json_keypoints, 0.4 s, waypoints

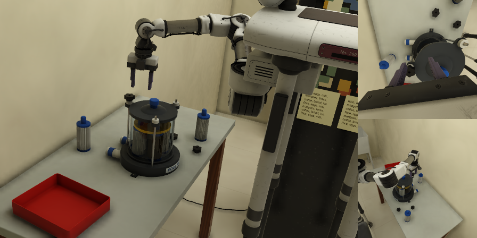R 677 -105 295, 1 -1 -100, -96 -27 -1, 56. Base. Camera -6 1224 880, 32 -84 -43, -91 -40 9
{"arm": {"points": [675.4, -103.5, 414.8, 713.5, -94.5, 295.1, 640.3, -115.0, 294.4]}, "base": [0.0, 0.0, 0.000]}

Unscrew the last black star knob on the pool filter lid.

{"arm": {"points": [699.6, -59.0, 409.8, 738.1, -68.9, 290.4, 664.3, -50.7, 289.3]}}
